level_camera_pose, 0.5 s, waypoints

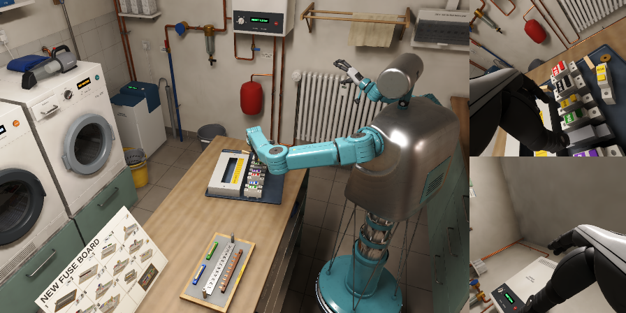R 528 720 1735, -51 22 83, -40 -91 0, 96, tips 15 -12 123, 21 106 124, 4 106 125. L 76 1041 1456, 1 100 0, 6 -1 -100, 39, tips 15 -10 124, 15 -84 125, 6 -44 74. Base. Camera 2014, -2 58 81, 100 3 0
R632680684449522583460409500096t500500500i500500500m500500500 L519760614501600500506499400039t500500500i500500500m500500500 B500500500

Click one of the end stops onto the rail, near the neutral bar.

L519760614500600500506500400039i500499500m500500501 B481495381
